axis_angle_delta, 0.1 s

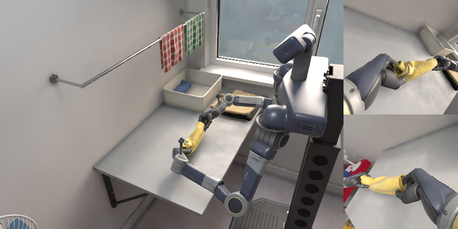R 473 -103 836, -13 89 -43, 98 5 -21, 0, tips 17 38 123, 16 59 124, 6 45 63, -10 43 56, -22 42 51. L 484 99 835, -29 -85 -43, -95 21 22, 3, tips 18 -35 123, 16 -60 124, 7 -45 63, -10 -43 56, -22 -42 51. Base. Camera 30 1098 1808, 39 -73 -56, -90 -43 -7

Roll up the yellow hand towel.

right position: 0.4 -0.3 -0.7; rotation: -0.42 -0.84 0.34 1.3; thumb: -0.2 0.5 -0.2; index: 0.1 -0.5 -0.1; middle: 0.0 0.0 0.0; ring: 0.0 0.0 0.0; little: 0.1 -0.1 0.0
left position: 0.4 0.1 -0.7; rotation: 0.08 -0.07 -0.99 0.2; gripper: 0.0; thumb: -0.3 -0.8 -0.3; index: 0.1 0.8 -0.2; middle: 0.0 0.0 0.0; ring: 0.0 0.0 0.0; little: 0.0 0.0 0.0
base: 0.0 0.0 0.0
